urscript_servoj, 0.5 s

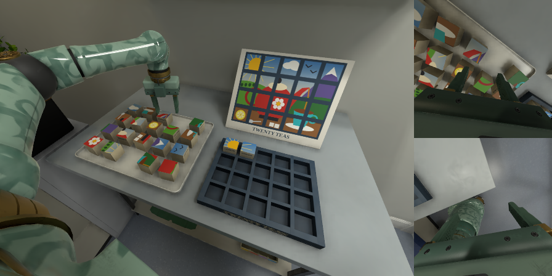R joints 84 77 -69 143 -130 116 -154, 350 -291 79, 0 0 -100, 0 -100 0, 110. L joints 111 62 -98 84 129 -108 87, 554 425 97, -1 0 -100, 51 -86 0, 62. Torso joints 214. Base. Head 30 45. Camera 193 41 449, 61 35 -71, 50 -87 0
servoj([1.4609, 1.3410, -1.2083, 2.4894, -2.2736, 2.0162, -2.6798]) # right
rq_move(0) # right
servoj([1.9438, 1.0855, -1.7122, 1.4647, 2.2433, -1.8873, 1.5103]) # left
rq_move(112) # left
set_torso([0.214])
set_base([0.000, 0.000, 0.0000])
set_head([0.5253, 0.7853])

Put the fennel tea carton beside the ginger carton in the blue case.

servoj([1.4616, 1.3403, -1.2087, 2.4895, -2.2746, 2.0178, -2.6799]) # right
servoj([1.9363, 1.1310, -1.7492, 1.0336, 2.2452, -1.8707, 1.8841]) # left
set_base([0.000, 0.000, 0.0001])
